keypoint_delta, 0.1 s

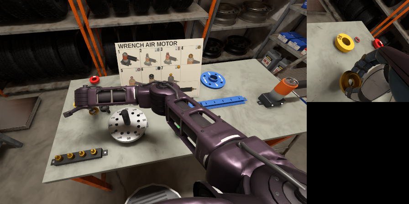R -285 518 359, 0 100 0, -51 -1 86, 27, tips 13 18 104, 20 57 105, 5 58 105, -8 34 49, -18 34 44. Base. Camera 582, 0 79 61, 100 0 0

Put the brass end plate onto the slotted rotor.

R532452504491499513509499488t502513497i498492498m500495498r500501499l500501499 B500500500
